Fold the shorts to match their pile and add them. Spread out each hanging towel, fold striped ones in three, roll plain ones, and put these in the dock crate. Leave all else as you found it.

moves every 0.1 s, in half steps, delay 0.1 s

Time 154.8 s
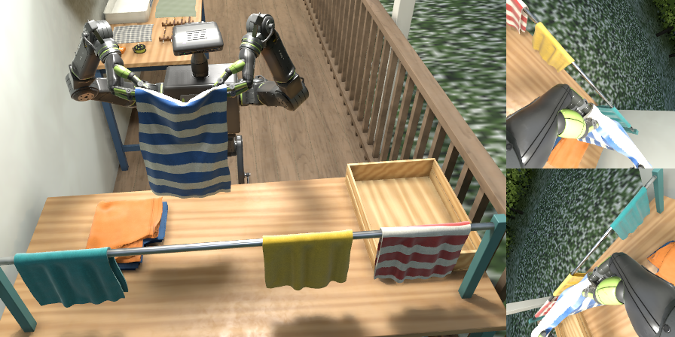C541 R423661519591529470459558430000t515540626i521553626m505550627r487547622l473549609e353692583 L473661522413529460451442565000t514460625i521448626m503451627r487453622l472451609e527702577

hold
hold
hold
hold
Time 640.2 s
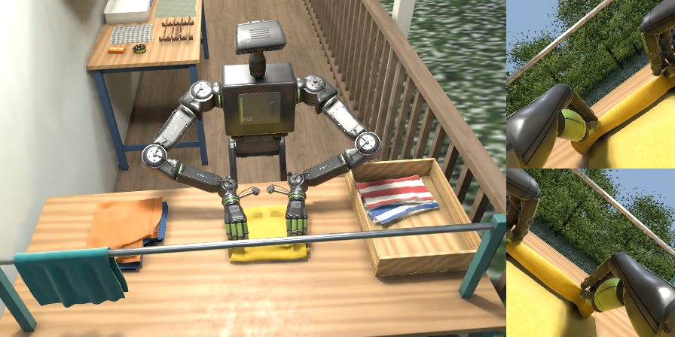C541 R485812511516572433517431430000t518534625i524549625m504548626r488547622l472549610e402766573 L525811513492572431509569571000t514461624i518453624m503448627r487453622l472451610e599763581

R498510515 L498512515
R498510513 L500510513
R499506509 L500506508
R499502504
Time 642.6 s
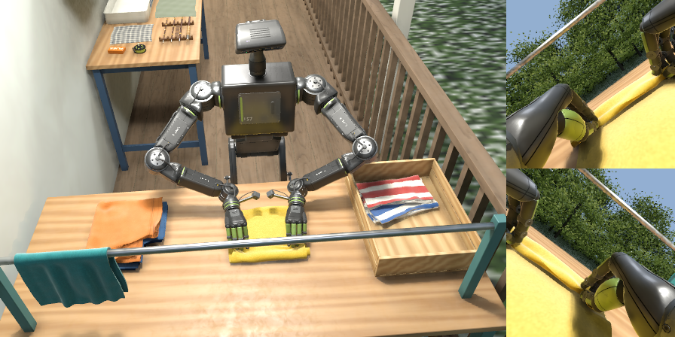C541 R485819512516571432517430431000t518534625i524549625m504548626r488547622l472549610e404770574 L525818514491571430508570571000t514461624i518453624m503448627r487453622l472451610e598768582

R501496489502500499500e504492492 L503496491502498499500
R499496490 L501496491
R499496490 L501496489
R499498490 L501498491
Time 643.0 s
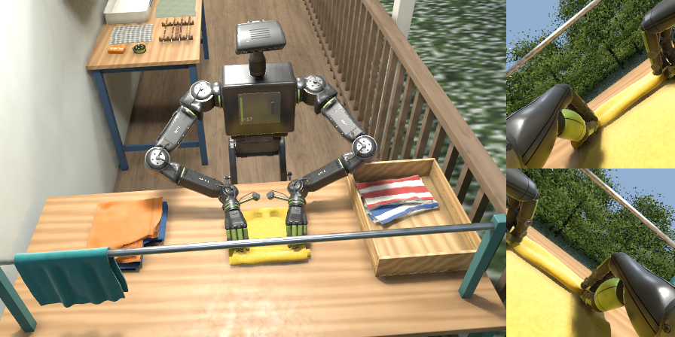C541 R485818509516572433516431430000t518534625i524549625m504548626r488547622l472549610e404769573 L525818511492572431508569572000t514461624i518453624m503448627r487453622l472451610e597766580

R501498489 L501498491
R501498491 L501498491
R500498494 L501498491
R498498494
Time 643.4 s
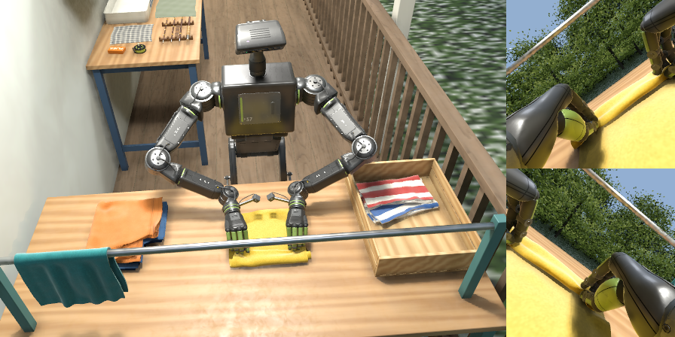C541 R486818507516572433516431430000t518534625i524549625m504548626r488547622l472549610e405769573 L525818509492572431508569572000t514461624i518453624m503448627r487453622l472451610e597766580

L499498498
L500498500
hold
hold
R500500506509498501500t500521492i495489495m500495497r500503500l500501500 L501500504508502500500t503483493i502510496m501507496r500498500l500498500
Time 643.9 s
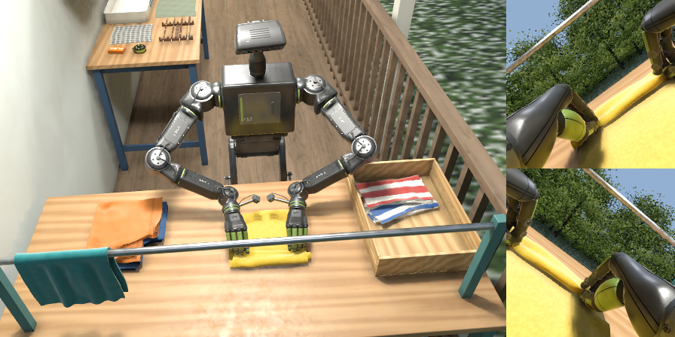C541 R486818507516572432516431430000t518534625i524549625m504548626r488547622l472549610e405768573 L525818509492572431508569572000t514461624i518453624m503448627r487453622l472451610e597766580

R499502509520498502500t499508497i497500499m500506499r500508500l499507501 L503502503519504500500t502496498i503498500m501497498r499489501l498491501
R498500507524498503500t498494499i499514500m500514500r499518501l499520501 L503498503523504501500t501510500i502483501m501489498r499480500l499479501
R498498507523498501500t499488500i500518500m501517500r500518500l500520500e495470491 L503496503523502501500t501516501i501477501m501484499r499480500l500481500
R499494504523498501500t499486501i499519499m501515500l501515499 L501494504523502501500t501517501i500477500m501485499r501487499l501488499
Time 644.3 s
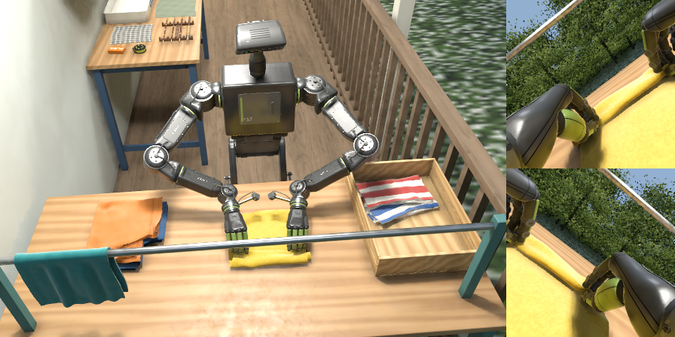C541 R485819508516581443518441421008t516534623i522557626m504557625r487559622l471562611e403764572 L526819509491581442509559580006t515464623i521445625m504441625r486439622l470437611e599761580

R501492504524496503500t499492501i499511500m500511500r501509499l502506499 L499492503523502501500t500509501i500487500m500491500r501493500l502494499e503464491
R501492504524496503500i500503500m500505500r500505500l501503499 L499492504523502501500t500504500i500497500r501497500l501496499e501462489
R499492503523498501500i500499500 L499492504523502501500t500502500
R497490503523498501500 L501492504523502501500i500502500
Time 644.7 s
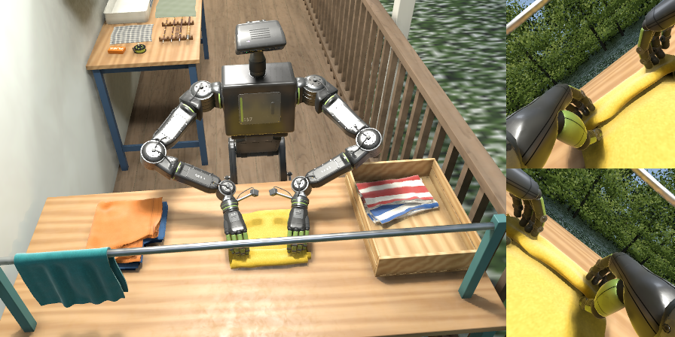C541 R485819509516591461521458412033t515523625i521571626m504570625r488570622l473572609e403757570 L526818511489591459511542590033t515477624i521429625m504429625r488429622l472428609e599754578

R499490503523498501500 L503492501523502501500t500500501
R500490500523498501500 L503492501525502501500t500499500
R501490497524498503500 L499488498523502501500t500499500
R503486491524498503500e516456485 L498482492523502501500
